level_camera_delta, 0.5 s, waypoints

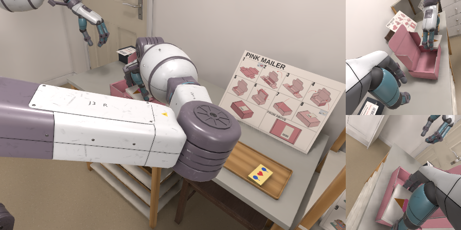R -101 519 842, 15 98 10, -59 1 81, 100, tips 21 -4 154, 30 117 155, 6 117 155. L -329 417 1074, 7 100 0, -100 7 7, 25, tips 21 -36 153, 30 -81 154, 6 -81 154. Base. Camera 641, 5 60 80, 100 -9 0

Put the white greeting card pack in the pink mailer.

R481523583501500500485t500513502i500492501m500494500 L500500500500500500501t500500500i500500500m500500500 B500500500
